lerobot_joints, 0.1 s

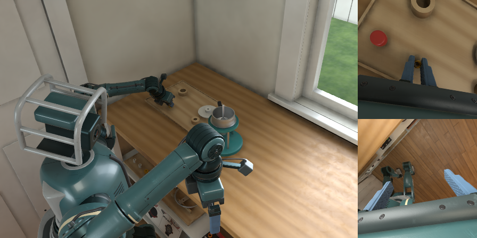R joints -6 142 33 82 -38 111 -159, 353 -327 391, 0 0 -100, 0 -100 0, 110. L joints 124 101 -123 107 59 -73 -125, 402 587 32, 38 36 -85, 68 -73 0, 14. Torso joints 256. Base. Camera 231 -828 1079, 11 77 -63, 98 -20 -7
{"right_j1.pos": -5.8, "right_j2.pos": 141.5, "right_j3.pos": 32.9, "right_j4.pos": 81.9, "right_j5.pos": -37.9, "right_j6.pos": 111.0, "right_j7.pos": -159.1, "right_grip.pos": 100, "left_j1.pos": 124.1, "left_j2.pos": 100.6, "left_j3.pos": -123.0, "left_j4.pos": 107.3, "left_j5.pos": 59.3, "left_j6.pos": -73.1, "left_j7.pos": -125.4, "left_grip.pos": 13, "t1.pos": 255.8, "forward.pos": 0.0, "left.pos": 0.0, "turn_left.pos": 0.0}

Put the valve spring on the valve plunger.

{"right_j1.pos": -5.8, "right_j2.pos": 141.5, "right_j3.pos": 32.9, "right_j4.pos": 81.9, "right_j5.pos": -37.9, "right_j6.pos": 111.0, "right_j7.pos": -159.1, "right_grip.pos": 100, "left_j1.pos": 124.7, "left_j2.pos": 100.2, "left_j3.pos": -119.9, "left_j4.pos": 107.6, "left_j5.pos": 60.8, "left_j6.pos": -76.4, "left_j7.pos": -126.6, "left_grip.pos": 0, "t1.pos": 255.9, "forward.pos": 0.0, "left.pos": 0.0, "turn_left.pos": 0.0}
